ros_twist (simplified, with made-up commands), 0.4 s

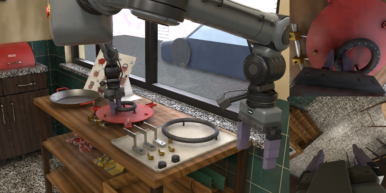R 337 -519 1117, 0 0 -100, 0 -100 0, 94. L 210 456 907, 6 1 -100, 95 32 6, 25. Base. Camera -124 -1126 1484, 28 91 -30, 95 -30 -1

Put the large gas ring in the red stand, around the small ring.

right_twist: {linear: {x: 0.000, y: 0.000, z: 0.000}, angular: {x: 0.00, y: 0.00, z: 0.00}}
right_gripper: {position: 0.094}
left_twist: {linear: {x: 0.000, y: 0.000, z: 0.001}, angular: {x: 0.00, y: 0.00, z: 0.00}}
left_gripper: {position: 0.040}
cmd_vel: {linear: {x: 0.000, y: 0.000}, angular: {z: 0.000}}
